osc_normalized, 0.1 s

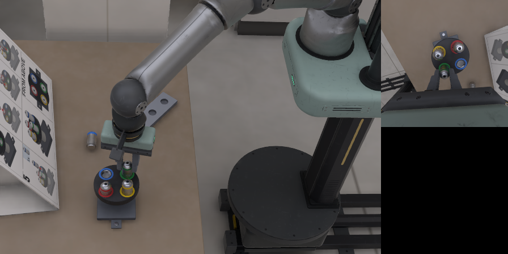R 590 427 109, 0 0 -100, 98 -20 0, 23. Camera 614 1301 1273, -11 -64 -76, -99 7 9

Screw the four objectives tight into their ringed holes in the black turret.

[0.000, 0.000, 0.000, 0.000, 0.000, -0.169, 0.73]
